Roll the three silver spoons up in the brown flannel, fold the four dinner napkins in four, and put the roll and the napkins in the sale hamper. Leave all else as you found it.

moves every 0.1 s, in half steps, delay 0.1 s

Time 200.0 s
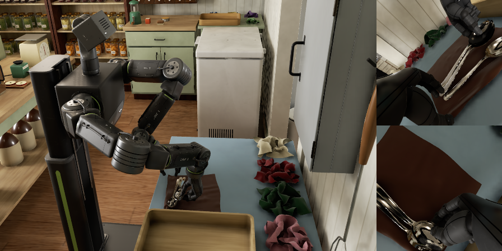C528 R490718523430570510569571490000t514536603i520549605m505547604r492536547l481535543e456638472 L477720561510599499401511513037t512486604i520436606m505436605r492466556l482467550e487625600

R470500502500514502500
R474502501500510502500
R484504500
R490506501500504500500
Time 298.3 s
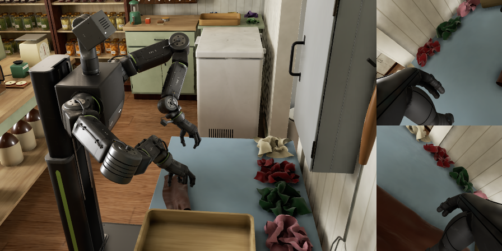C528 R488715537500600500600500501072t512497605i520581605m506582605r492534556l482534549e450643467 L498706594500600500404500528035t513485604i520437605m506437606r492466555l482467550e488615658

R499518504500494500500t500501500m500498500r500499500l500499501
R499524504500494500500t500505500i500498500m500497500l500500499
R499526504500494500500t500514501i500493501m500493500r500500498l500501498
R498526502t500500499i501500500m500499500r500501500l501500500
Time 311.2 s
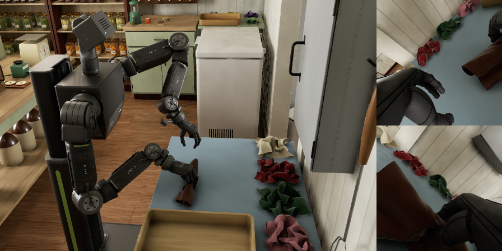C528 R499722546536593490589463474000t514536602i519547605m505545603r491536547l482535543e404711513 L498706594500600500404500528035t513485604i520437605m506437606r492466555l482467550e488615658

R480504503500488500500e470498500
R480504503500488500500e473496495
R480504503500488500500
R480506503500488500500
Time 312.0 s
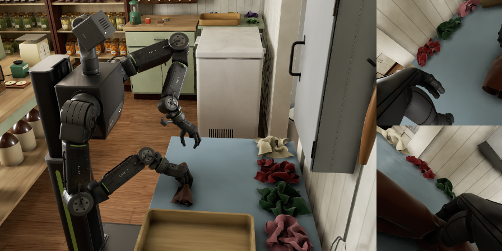C528 R494724547536593494592464485000t514536602i519547605m505545603r491536547l482535543e396710510 L498706594500600500404500528035t513485604i520437605m506437606r492466555l482467550e488615658

R482506502501490504500
R484504500501492504500
R488504500
R490502501
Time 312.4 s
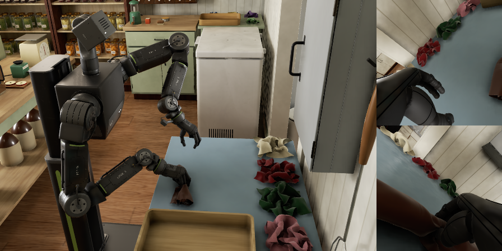C528 R491725548534594496593465490000t514536602i519547605m505545603r491536547l482535543e394709508 L498706594500600500404500528035t513485604i520437605m506437606r492466555l482467550e488615658

R494500501
hold
hold
hold
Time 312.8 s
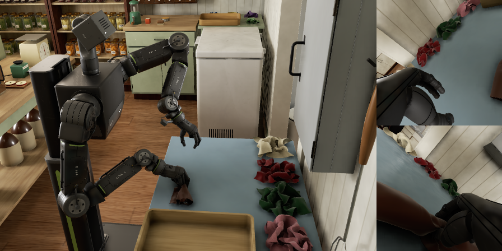C528 R490726548534594496594466491000t514536602i519547605m505545603r491536547l482535543e394709507 L498706594500600500404500528035t513485604i520437605m506437606r492466555l482467550e488615658

hold
R495498495500502502500
R493498491501504504500
R488500485501506506500
R484500482501508506500
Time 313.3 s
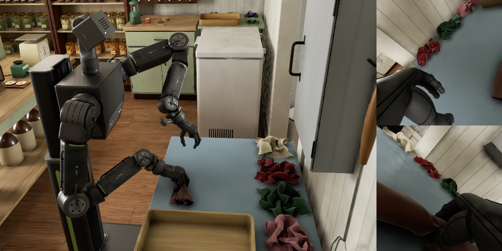C528 R490725547533594496594467490000t514536602i519547605m505545603r491536547l482535543e394709507 L498706594500600500404500528035t513485604i520437605m506437606r492466555l482467550e488615658

R481500476501510506500
R479498475501512508500
R478498471501514508500
R476498471501514510500e479500509
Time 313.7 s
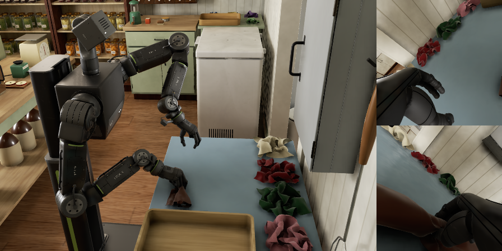C528 R487726544530595495594470486000t514536602i519547605m505545603r491536547l482535543e392708507 L498706594500600500404500528035t513485604i520437605m506437606r492466555l482467550e488615658

R476498471501514510500e476500515
R478498471503512510500e475502521
R478498473501512510500e475502525
R481498476501512508500e477502527
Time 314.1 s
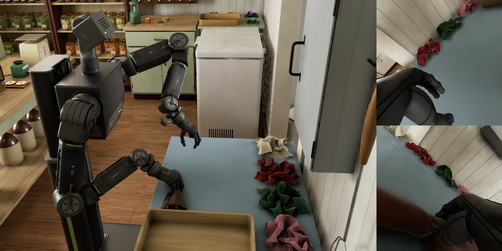C528 R484726540524597495594475479000t514536602i519547605m505545603r491536547l482535543e388708508 L498706594500600500404500528035t513485604i520437605m506437606r492466555l482467550e488615658

R483498480501510506500e479502527
R488500485501508504500e483502526
R491500489e488502520
Re494500513
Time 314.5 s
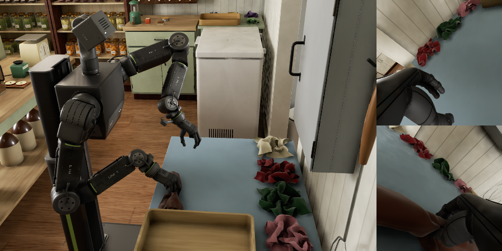C528 R481725536521598494594479473000t514536602i519547605m505545603r491536547l482535543e385708512 L498706594500600500404500528035t513485604i520437605m506437606r492466555l482467550e488615658

hold
hold
hold
R500498500501500504500t500508497i499494498m500497499e505504509
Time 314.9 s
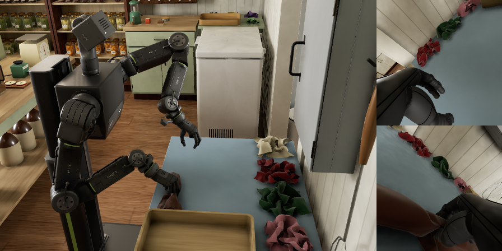C528 R481726535520598494594479472000t514536602i519547605m505545603r491536547l482535543e384708513 L498706594500600500404500528035t513485604i520437605m506437606r492466555l482467550e488615658

R500498500503500506500t500507497e508506517
R500498500503500510500t500504499i500496499m500499500r500500501l500500501e513506519
R500498500503500510500t499496501i500501500m500503501r500499503l501498504
R500498500503500510500t499490502i501506500m501507501r500497506l500499505
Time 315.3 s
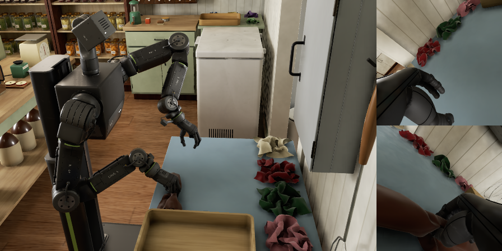C528 R481726536517598495594483472000t514536602i519547605m505545604r491536548l481535543e384709515 L498706594500600500404500528035t513485604i520437605m506437606r492466555l482467550e488615658

R500498500503500510500t499491502i500505500m501506501r500498507l501498506
R500498500503500510500t499489502i501508501m500508501
R500498500501500508500t500495501i500503501m500503501e514506514
R500498500501500508500t500494500i500506500m500506500l500500501e508508531
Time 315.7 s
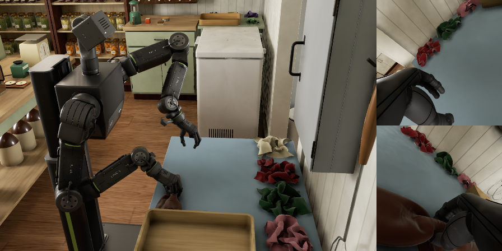C528 R481725536512599497595488472016t512525605i520553605m505554605r492533555l482533550e387710516 L498706594500600500404500528035t513485604i520437605m506437606r492466555l482467550e488615658

R500498500501500506500t500499500i500501500m500501500e503508550
R500498500503500506500t500495500i500506500m500506500e500506561
R498498500503500506500t500498500i500502500m500502500e498504563
R498498500501500506500t500493500i500507500m500506500e500502561
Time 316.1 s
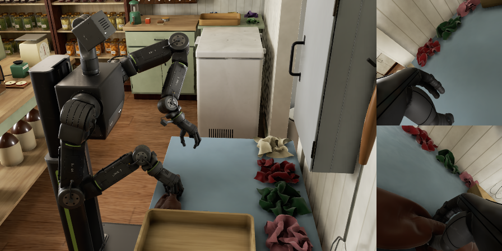C528 R481725536508600498596492472024t512521605i520558605m505558605r492534555l482533550e387711522 L498706594500600500404500528035t513485604i520437605m506437606r492466555l482467550e488615658

R498498500501500506500t500499500i500501500m500501500e499500557
Rt500494500i500506500m500506500e501498552
R498498500501500504500t500499500i500501500m500501500e503498550
Rt500493500i500507500m500506500e502498546
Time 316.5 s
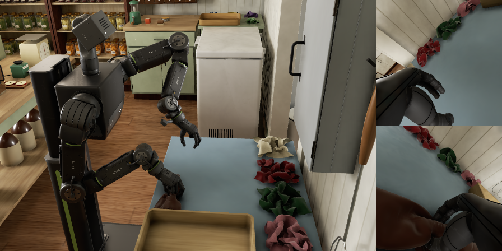C528 R481725536505600498596495472033t512517605i520563605m505563605r492534555l482533550e387711531 L498706594500600500404500528035t513485604i520437605m506437606r492466555l482467550e488615658

R498498498501500504500t500498500i500501500m500501500e503498542
R500496498t500493500i500506500m500506500e505496536
Rt500494500i500506500m500506500e504496532
hold
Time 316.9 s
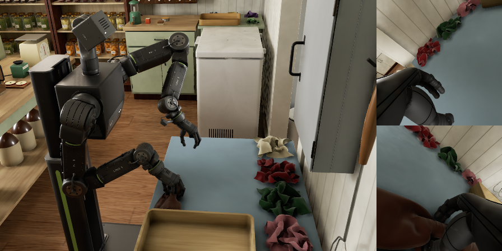C528 R481725536503600499596496472043t512511605i520567606m505567605r492534555l482533550e387710537 L498706594500600500404500528035t513485604i520437605m506437606r492466555l482467550e488615658

hold
hold
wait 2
R498494500499500496500t501499500m500501500e497502492
R498486500499500492500t501498500i500501500m500502500e494502483
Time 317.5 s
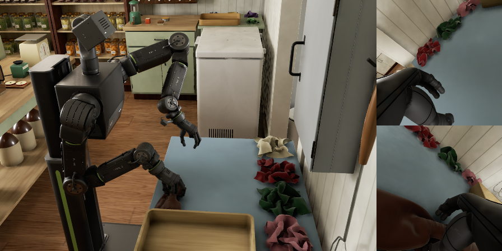C528 R481725536503600499596497472051t512508605i520572605m505571605r492534555l482533550e388710540 L498706594500600500404500528035t513485604i520437605m506437606r492466555l482467550e488615658

R498478500496500486500e488502473
R498472498496502484500t500498500i500502500e486500470
R500468500496500482500
R500466500496500482500i499500500m500499500
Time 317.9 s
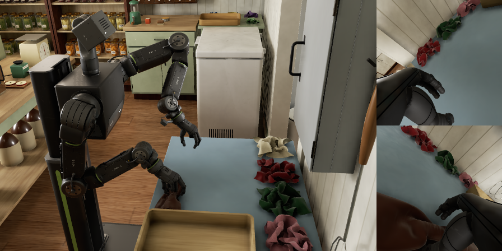C528 R481722536508600497596491472054t513506605i520573606m505573605r492534555l482533550e386710537 L498706594500600500404500528035t513485604i520437605m506437606r492466555l482467550e488615658

R504464499496500482500t500500499i500499500m500499500
R506462499496500482500t500501500
R510460497496500482500t500504500i500498500m500498500
R514456496496500482500t500502500m500499500
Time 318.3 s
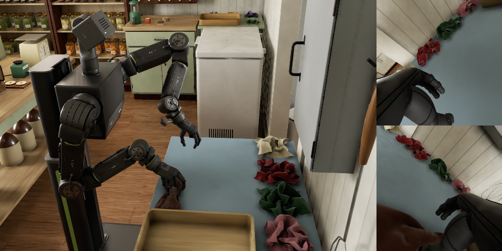C528 R482717535517598495594482472054t513506604i520573605m505572605r492534555l482533550e385710535 L498706594500600500404500528035t513485604i520437605m506437606r492466555l482467550e488615658

R516456496496500484500t500504500m500498500
R518458496496500486500t500501500i500499500m500499500
R516464496496500488500
R514472496497500490500t500499500
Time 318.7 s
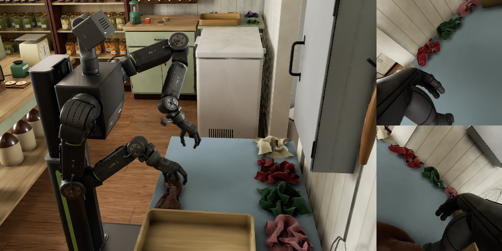C528 R485710535526596493592473473049t513509605i520571605m505571605r492534555l482533550e386710535 L498706594500600500404500528035t513485604i520437605m506437606r492466555l482467550e488615658

hold
R504490499
hold
hold
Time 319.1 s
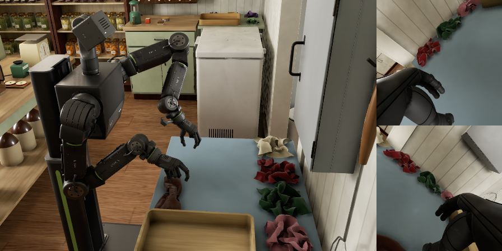C528 R487707534529595491591469473050t513508605i520571605m505571605r492534555l482533550e388711535 L498706594500600500404500528035t513485604i520437605m506437606r492466555l482467550e488615658

hold
R508498501500498500500 L510500503500504500500e496510517
R520498501500496500500t500501500i500498500m500498500 L523500507500506498500e492520533
R537498503500492500500t500505500 L540498511499508496500e488530548
R549498506500488500500t500502500m500498500 L552498513497510494500e485532552
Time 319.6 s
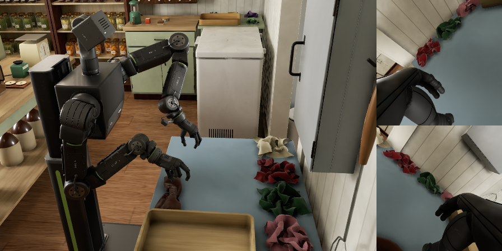C528 R488707535530595492591469474049t513508605i520570605m505570605r492534555l482533550e390711535 L499706594500600500404500529035t513485604i520437605m506437606r492466555l482467550e487616660

R560496508500486500500t500504500i500498500m500498500 L562498514497512492500e483536553
R566496508500484498500t500508499i500495500m500495499r500500498l500500498 L571500515497514492500e481536555
R572496509500482498500t500501500i500499500m500499500r500500501l501500500 L576498514497516492500e480542551
R576496512500480498500i500499500r500500501 L581498516497518492500e480546547
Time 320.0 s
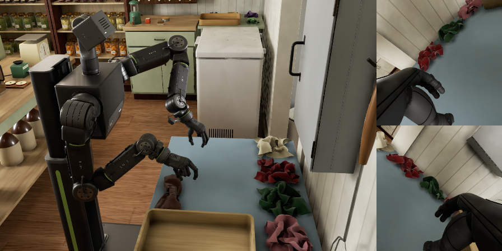C528 R496707536530595494593470480041t513513604i520567606m505567605r492534555l482533550e399712533 L508706596503600499406503535035t513485604i520437605m506437606r492466555l482467550e485621668

R580496514500480500500m500501500l500500501e587498452 L582498513497518492500e483546541
R581496516500480500500t500499500i500499500m500499500e590492430 L584498511497518492500e489538528
R578498514502480500500e588484418 L582498509497516494500e494530515
R576498514502480500500m499500500e584480420 L579498506499516494500e501522504
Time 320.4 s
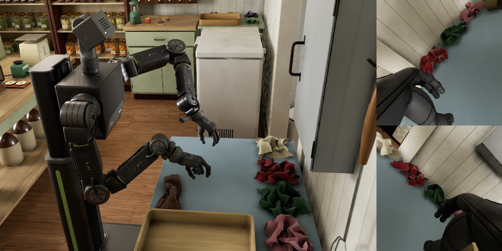C528 R509706538530595496595469490041t513513605i520566606m505567605r492534556l482533550e412712528 L520706598506600497410506543035t513485604i520437605m506437606r492466555l482467550e482627674

R575498516502480500500m500499500e581474429 L575498500499514496500
R575500520500480500500t500501500i500499500e582468435 L572500497500514498500
R578502526500478502500e588460436 L576500494500514498500
R580504528499478506500e590456450 L578502494500516498500e520506467
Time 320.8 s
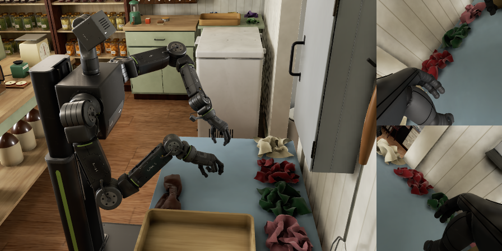C528 R521706541530595500595470499040t513513604i520566606m505565605r492534556l482533550e424709517 L532707599507600496414508550035t513485604i520437605m506437606r492466555l482467550e483629674

R585506529499476508500e593456472 L580504492500516498500e521512463
R585506533499474510500i500499500e593450484 L580508492498516498500e521520461
R586508537499474510500m500499500e593446490 L580508492498516498500e525522456
R584508539500474512500m500499500e595436490 L580508492498516498500e524526452
